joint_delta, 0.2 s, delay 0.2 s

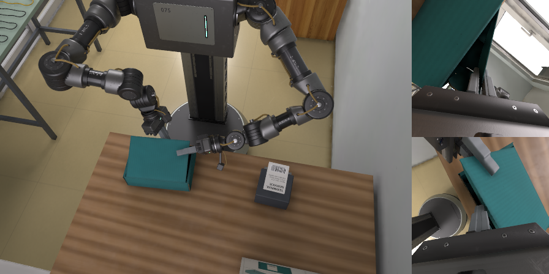R joints 90 17 -101 118 -63 -19 109, 455 -25 116, 19 32 -93, 96 -23 12, 0. L joints 55 44 -95 108 8 4 -10, 506 43 118, 34 -93 -17, 43 -1 90, 8. Torso joints 704. Base. Camera 1086 312 1239, -50 -14 -85, -20 98 -5

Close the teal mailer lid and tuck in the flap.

R496494496522491481529500 L462492492481550529388492 B500500500
